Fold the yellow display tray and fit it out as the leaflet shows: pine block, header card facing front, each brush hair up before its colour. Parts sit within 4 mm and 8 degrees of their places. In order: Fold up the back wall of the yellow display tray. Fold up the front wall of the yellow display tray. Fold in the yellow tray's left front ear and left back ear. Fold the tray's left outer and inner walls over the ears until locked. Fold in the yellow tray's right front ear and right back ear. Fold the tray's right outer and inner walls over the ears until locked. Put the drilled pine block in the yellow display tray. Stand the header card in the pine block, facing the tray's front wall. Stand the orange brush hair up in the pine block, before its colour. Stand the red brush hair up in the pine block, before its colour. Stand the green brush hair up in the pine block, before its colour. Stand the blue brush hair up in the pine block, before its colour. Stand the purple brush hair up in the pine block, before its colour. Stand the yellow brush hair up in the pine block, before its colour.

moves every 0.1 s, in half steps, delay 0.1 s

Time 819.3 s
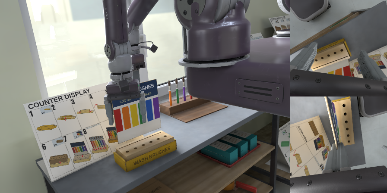C517 R486559467500600500555500416002e538460447 L479574428500600500400500502094e491450414

hold
hold
R503516501
R503532501
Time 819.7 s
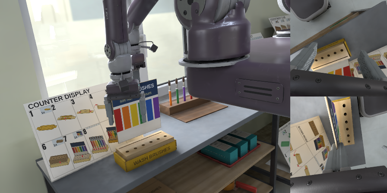C517 R486559467500600500555500416002e538460447 L479574428500600500400500502094e491450414

R503530501
R503520501
R502510499
hold
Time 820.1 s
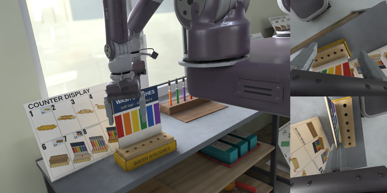C517 R486565468500600500555500416002e537464448 L479574428500600500400500502094e491450414

hold
hold
R504524499
R504548499
R502542499
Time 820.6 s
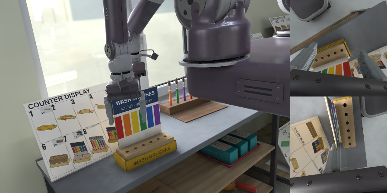C517 R486568467500600500555500416002e536466448 L479574428500600500400500502094e491450414

R503522501500500500510
R501508504500500500507
R499500504
hold
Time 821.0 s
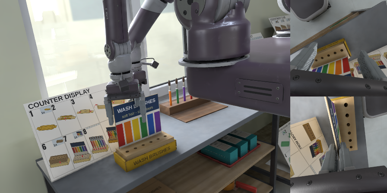C517 R486574468500600500555500416008e534471449 L479574428500600500400500502094e491450414

hold
hold
hold
hold
R501460502
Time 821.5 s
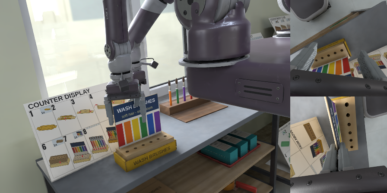C517 R485574468500600500555500416008e534471449 L479574428500600500400500502094e491450414

R505428503500504500526
R530442490500528500500
R556474478498552501500 L508496499500496500460
R567490472498562501500 L535494499500476500460
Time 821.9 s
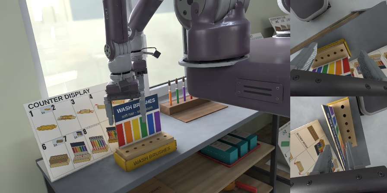C517 R489564467500600500542500409034e538462448 L479574428500600500400500502089e491450414

R571492473500564500500 L564492496500452500461
R575496472499564498500 L578492496500442500500
R574502470497564499500 L580492495500440500500
R574510470498564501500 L578490496500440500500
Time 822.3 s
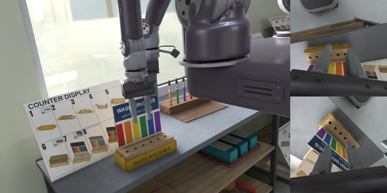C517 R504563461500600500495500400034e543451446 L493573428500600500406500467035e498447417

R577518471498564501500e508488498 L571490498500444500500e559492502
R579522470499564498500e510488497 L544494500500466500500e541496491
R579524470499564498500 L515494501500488500500e515498495
R578526468497564499500 Le504498494
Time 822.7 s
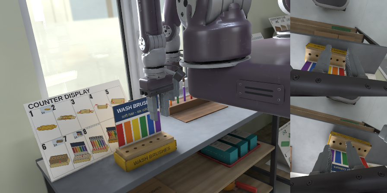C517 R521567454499600500448500415034e547446444 L505572427500600500421500438035e508446418

R570524471498558501500
R545514483500536500500
R517502494 Le503502495
hold
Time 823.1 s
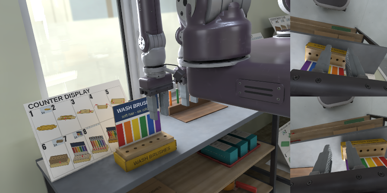C517 R533572450499600500422499438034e548446444 L505572427500600500422500438035e508445418

R501498497
Le501502496
hold
hold
hold
